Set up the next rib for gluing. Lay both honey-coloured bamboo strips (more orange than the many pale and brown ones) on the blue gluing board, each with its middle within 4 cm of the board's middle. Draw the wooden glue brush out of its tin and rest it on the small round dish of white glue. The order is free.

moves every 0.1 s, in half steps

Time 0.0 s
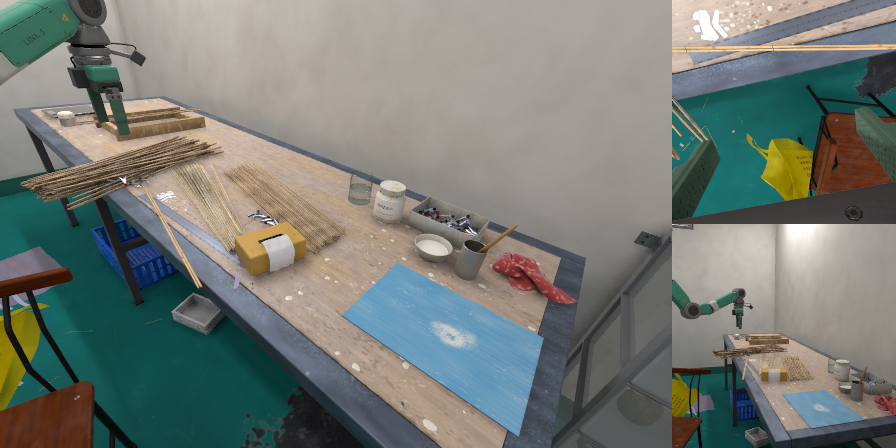C532 R376556428500600500577500436110e353525349

R500500500500500500496
R502504501500496500500
R504510501500488500492
R510518500500476500500
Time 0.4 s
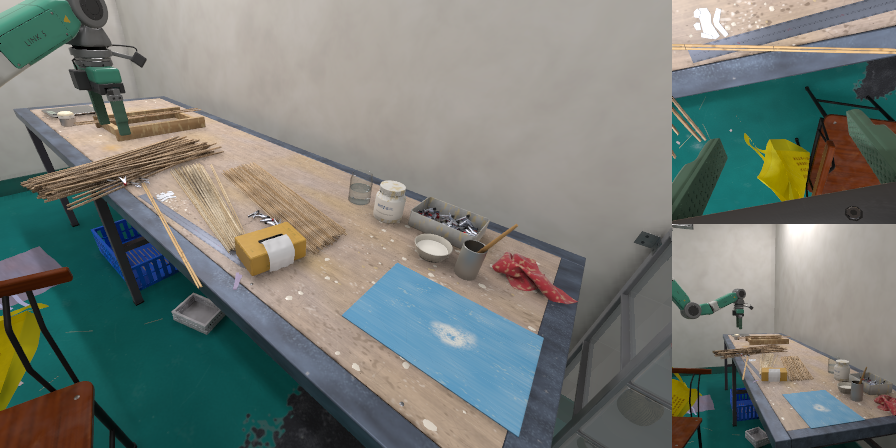C532 R377557428500600500580500440098e353525349

R513526500500468500492
R514530501500462500500
R513532503500460500492
R513532503500458500500
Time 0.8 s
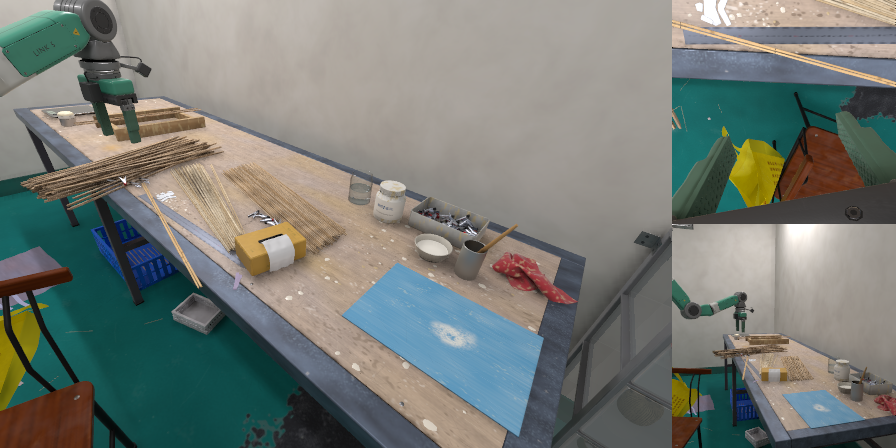C532 R379563428500600500593500463082e354525348

R514532501500458500492
R514530501500460500500
R517530501500460500491
R516532502503460500500
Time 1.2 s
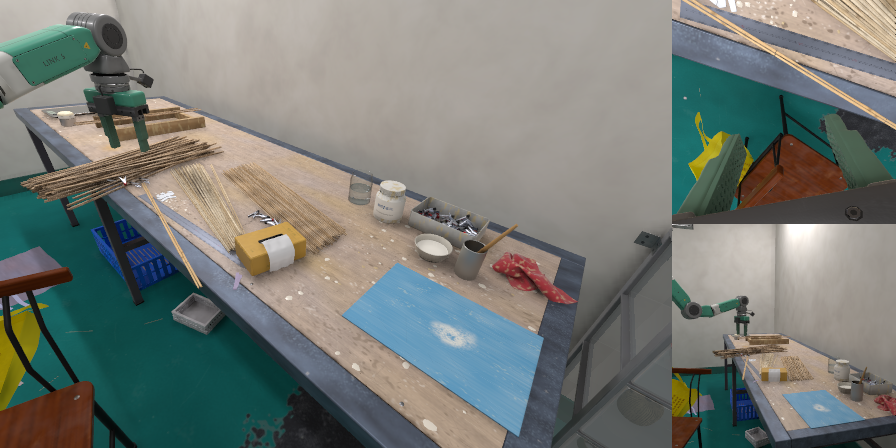C532 R382569429500600499599500489065e357525348

R514532501503460500492
R514532501500458500500
R516530502500458500492
R516530502500460500500
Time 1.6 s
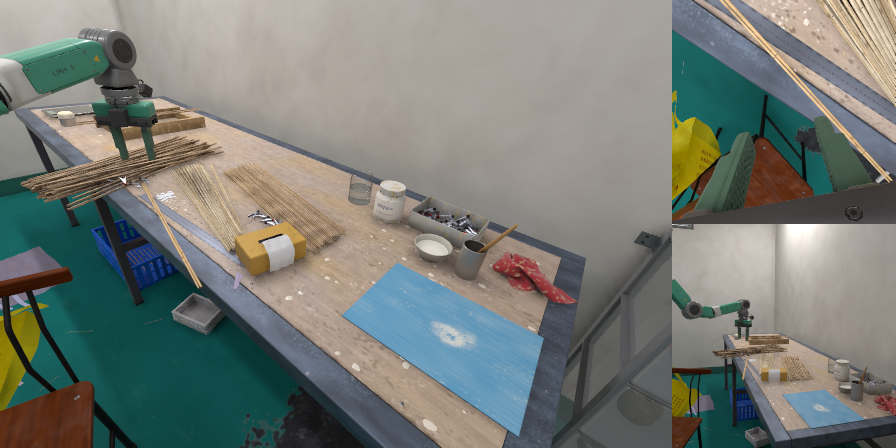C532 R385575429500600500598500517049e358525347

R513534500500460500492
R513532503500460500500
R514532501500460500492
R516530502501460498500
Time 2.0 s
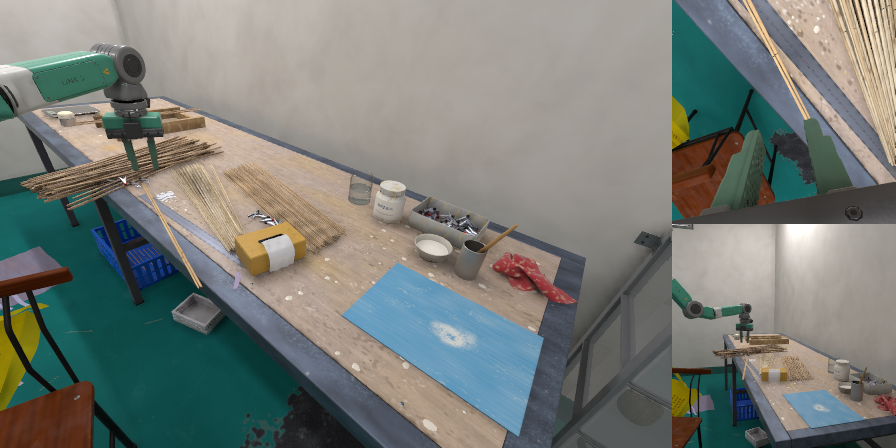C532 R388582429500600499590501543033e360524347

R514530501501462498497
R510524503500468500500
R510518500500476500500
R504510501500486500500
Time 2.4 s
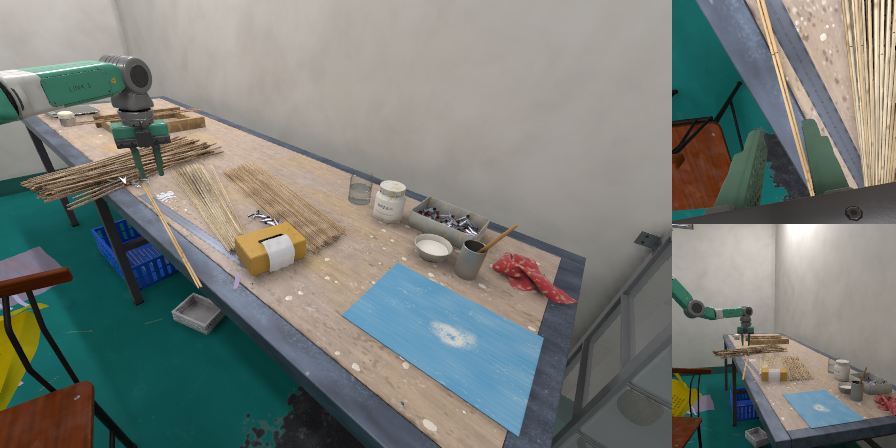C532 R390586430500600500580500561030e362523348

hold
R500502500
hold
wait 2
R500510500e500512497
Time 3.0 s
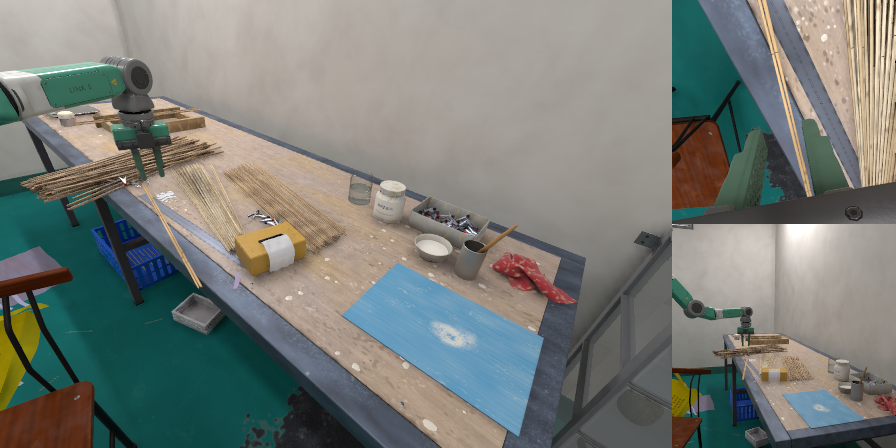C532 R390586430500600500579500561030e362523348

R500526500e500528497
R498544499e500544497
R500554500e498548499
R500560500e500548500
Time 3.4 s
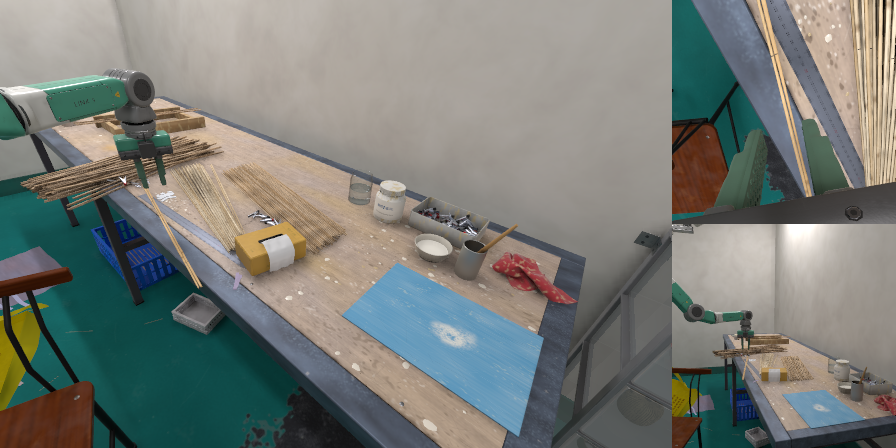C532 R390594429500600500579500561030e362529348

R500556500e500548500
R500548500e500548497
R500544500e500548497
R500544500e498548499
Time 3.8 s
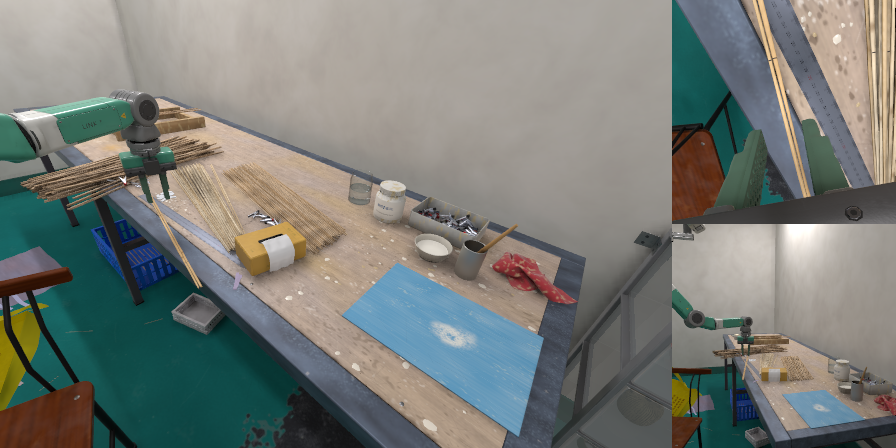C532 R390603429500600500579500561030e362539348

R500536500e500548497
R502522501e501534498
R502508501
hold
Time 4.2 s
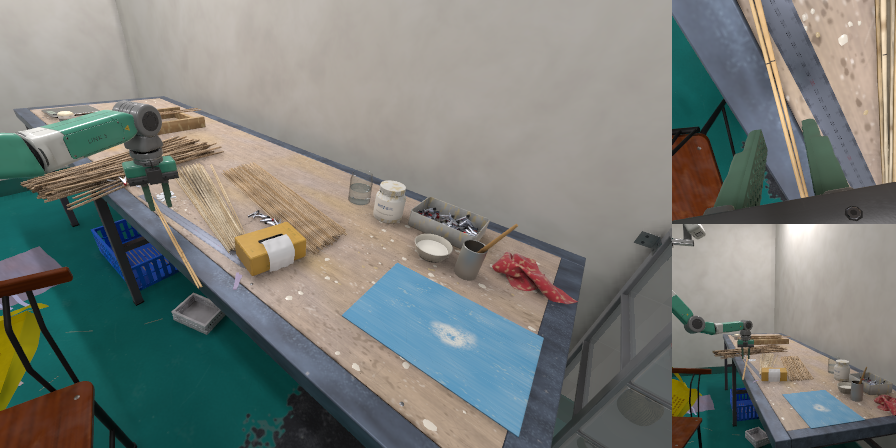C532 R390609429500600500579500561030e362545348

hold
hold
hold
R498524499502498501491
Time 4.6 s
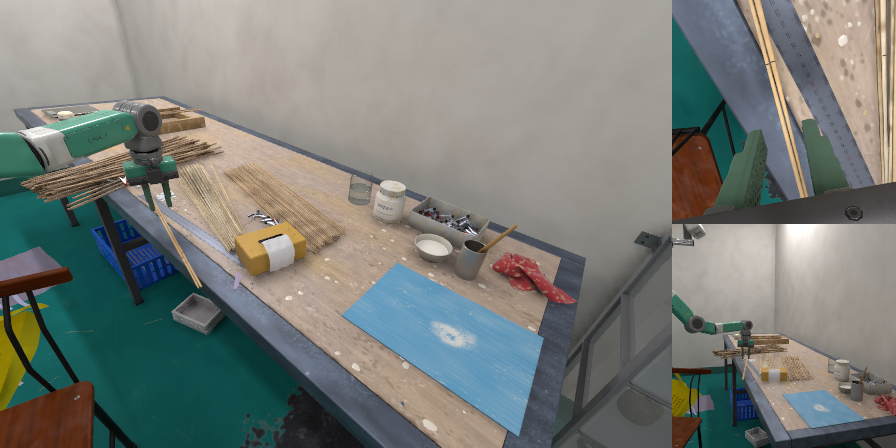C532 R390609430500600500579500561028e362545348

R498548499
R497564498
R497560500
R500544500
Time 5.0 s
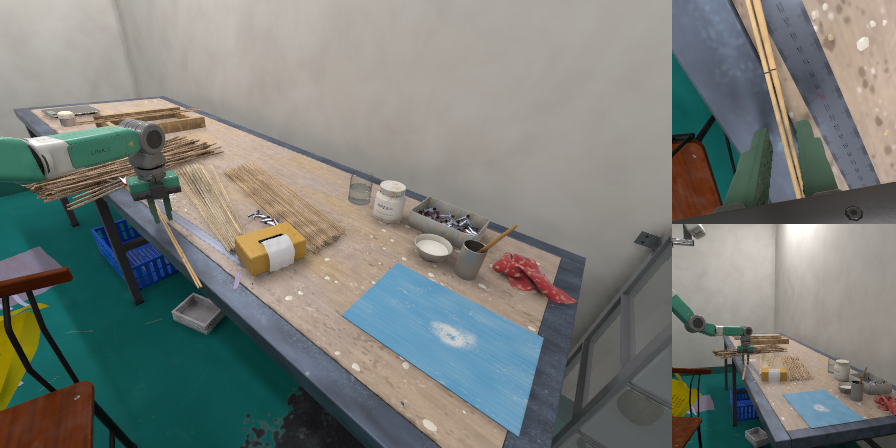C532 R390620429499600500578501562021e362545349

R500528500
R502512501
hold
hold
R500504500
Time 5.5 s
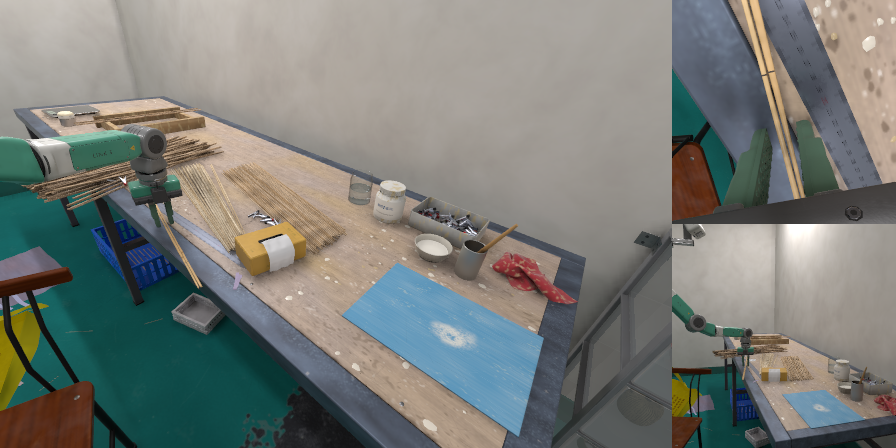C532 R390622429499600500578501562022e362544350

R499500502501500498487
hold
hold
hold
R501498498
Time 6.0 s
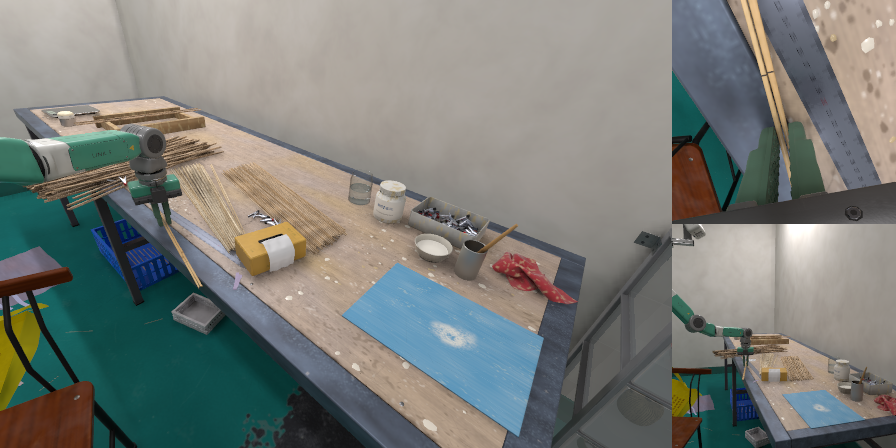C532 R390622429500600500578500562010e362544350

R506482492
R512460484
R525434474502502501500
R537420466500504500500
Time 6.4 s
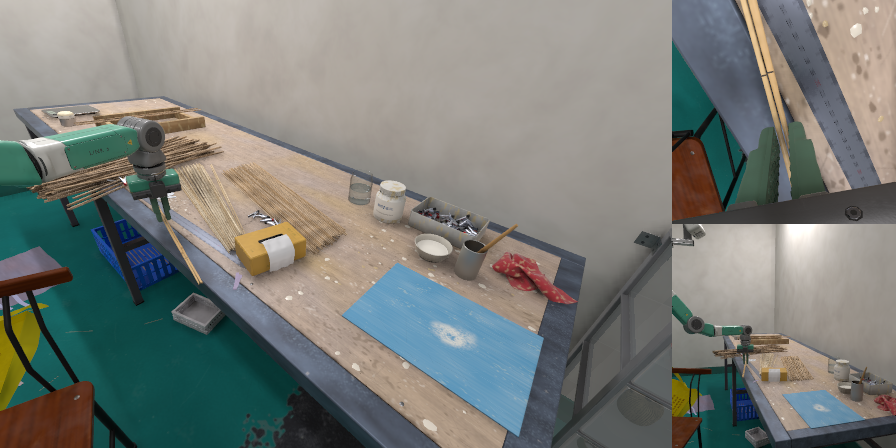C532 R391617428500600501578500562010e362547346

R551408471500512500500
R556404481499518502500
R560400491499522502500
R561400494497522500500
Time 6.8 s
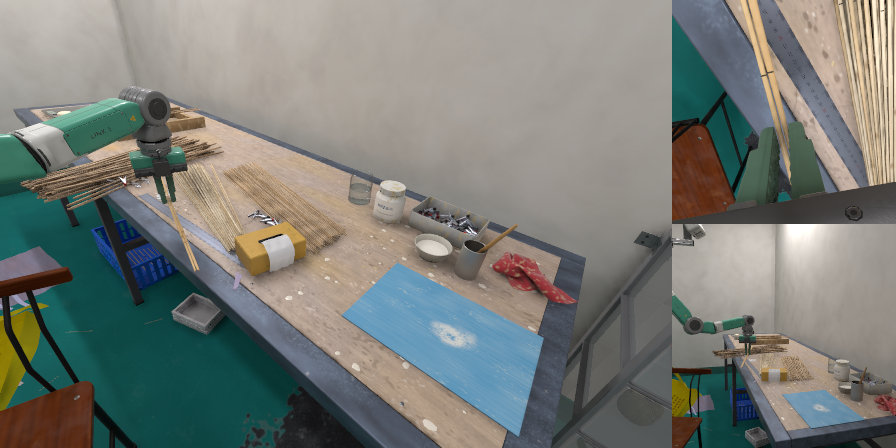C532 R401599423500600501583500555010e366546343

R561398494498524499500
R561400494500524500500
R559404493500522500500
R553414494499520502500
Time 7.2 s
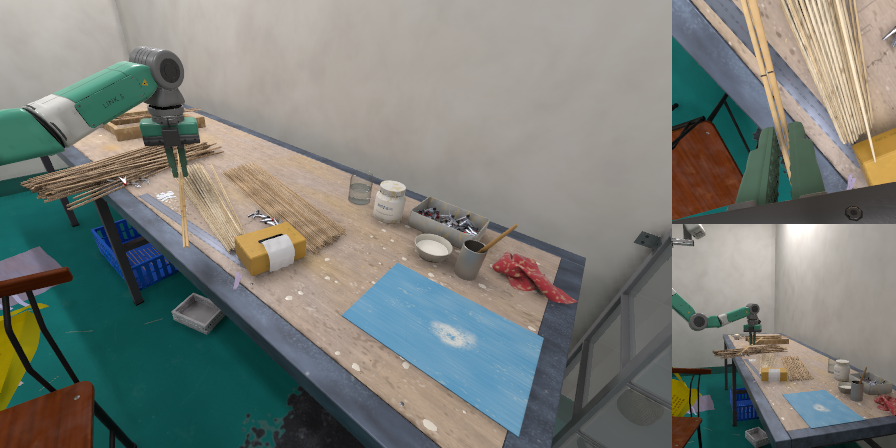C532 R414578421500600501592500540010e373540347

R541430497499516502500
R529452495500512500500
R515474497498506499500
hold
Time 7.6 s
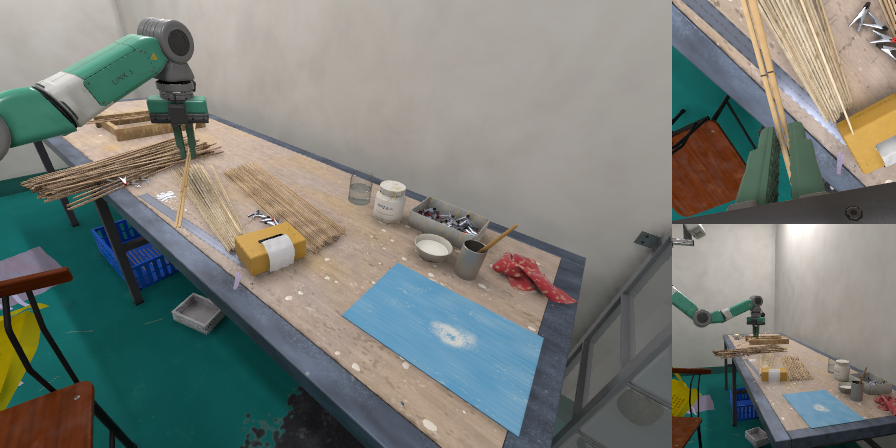C532 R420567420500600501595500532010e377535349

hold
hold
hold
B501500498
B504500493
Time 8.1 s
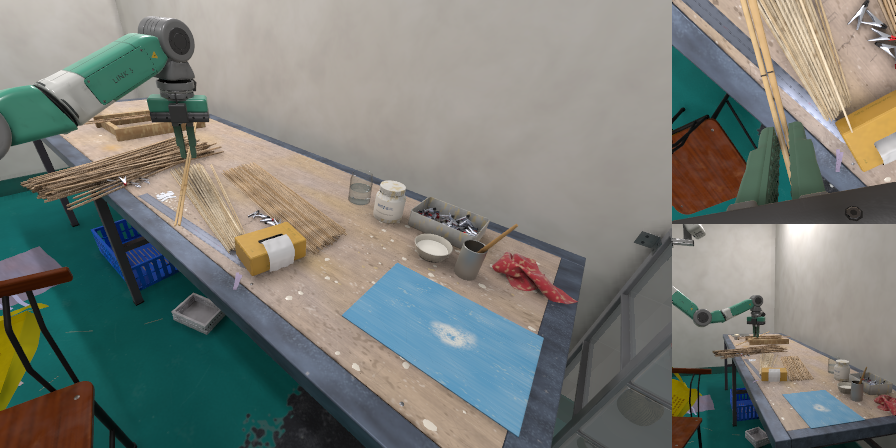C532 R420567420500600500595500532010e378535350

B510500486
B516500477
B521500469
B526501462
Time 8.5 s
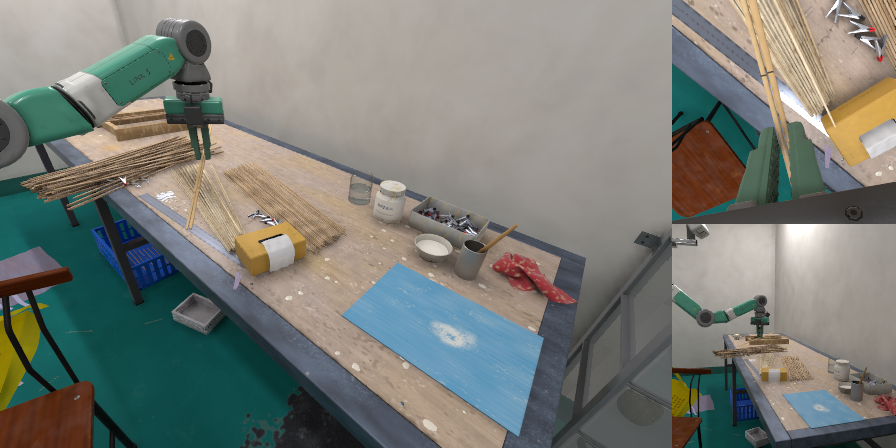C532 R431567419500600500597500526010e384535351

B532502455
B538503448
B543505442
B548508435
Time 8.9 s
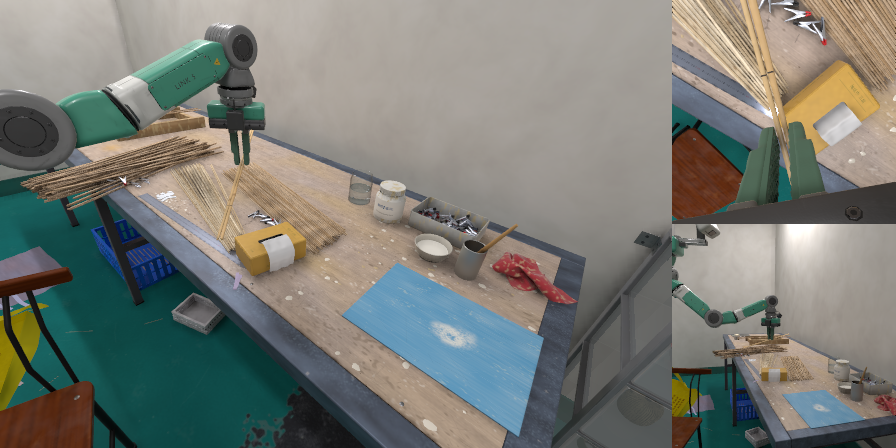C532 R455567416500600500599500512010e399535355

B553511429
B558514425
B561518422
B563523419
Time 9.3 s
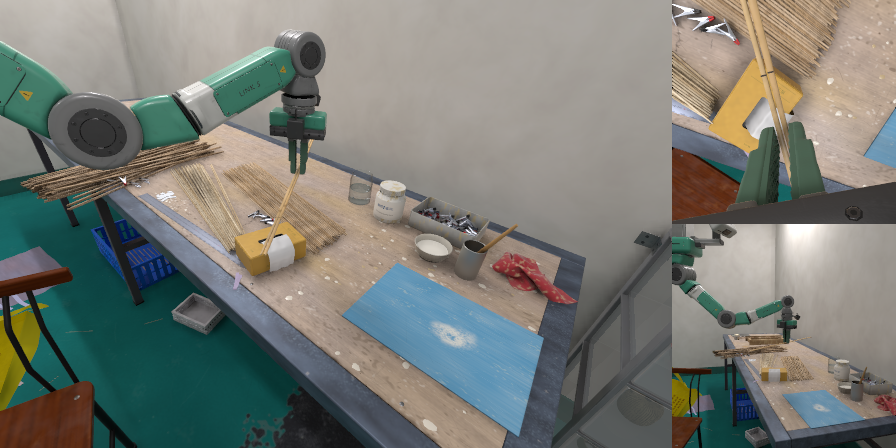C532 R489567409500600500600500491010e422535361

B564528416
B565533414
B565538411
B563543411
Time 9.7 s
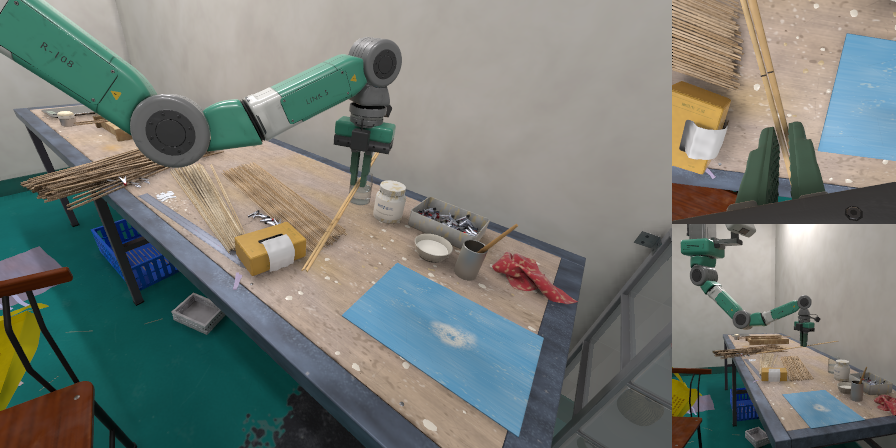C532 R522567398500600500594500467010e445535368

B560546411
B557549412
B551551414
B546552417
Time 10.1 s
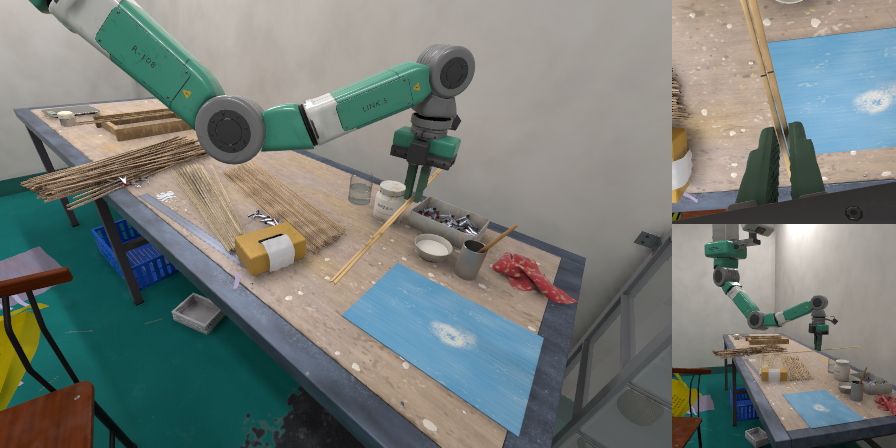C532 R547567385500600500583500444010e465535375

B541552420
B535551424
B529548428
B524545433
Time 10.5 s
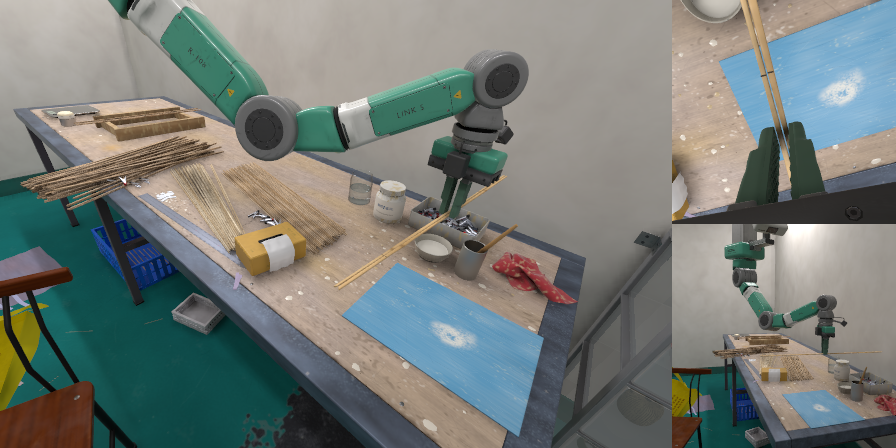C532 R560567372500600500569500427010e478535381

B520542438
B516538444
B512533451
B508527458
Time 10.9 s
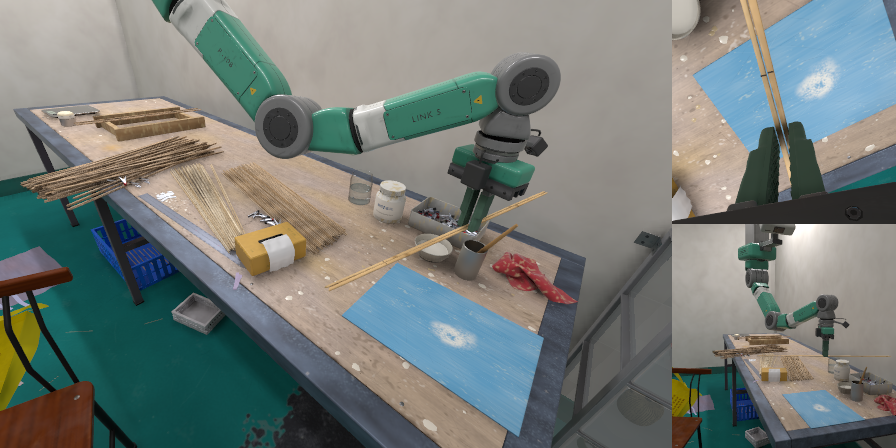C532 R565567362500600500556500417010e485535384

B506522465
B505518473
B503513481
B501507489
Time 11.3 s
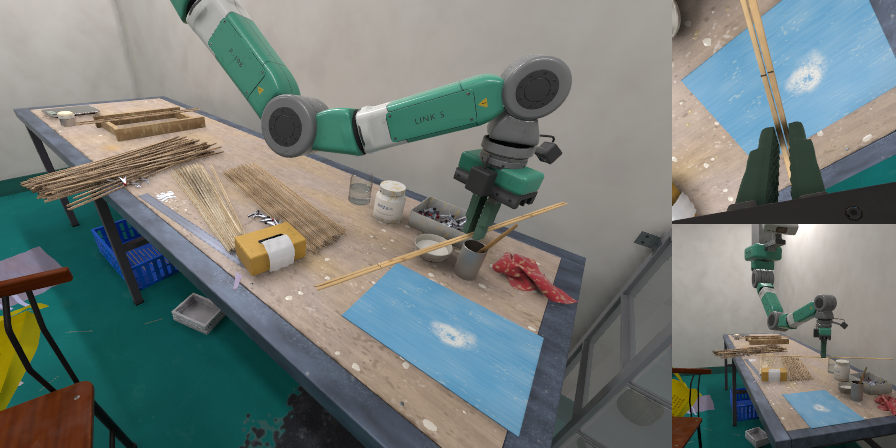C532 R565567357500600500549500413010e487535386

hold
hold
hold
hold
hold
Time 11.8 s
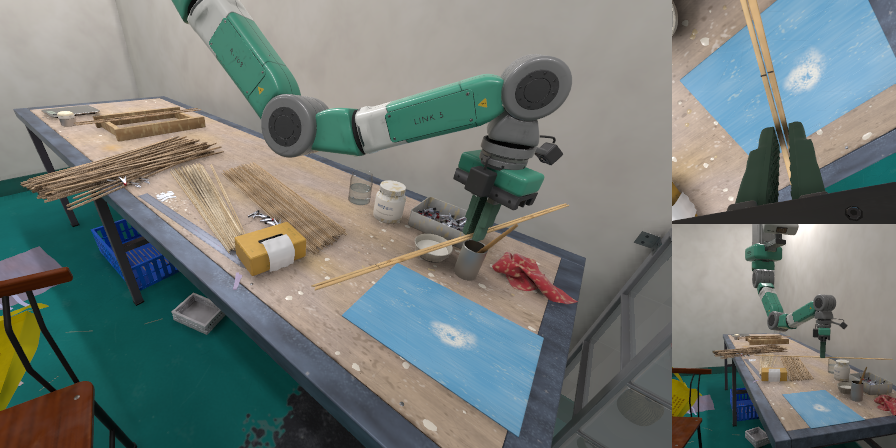C532 R564567356500600500548500412010e487535386

R499520499500508500500
R497544497500516500500
R495574497500526500500
R495590497500532500500
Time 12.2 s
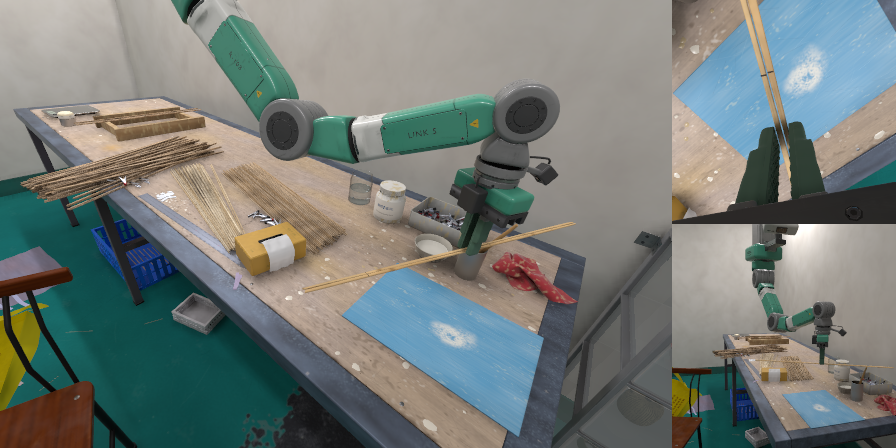C532 R564577356500600500537500407010e486537387

R495602497500538500500
R495606494500538500500
R495608494499538499500
R495608494499538499500
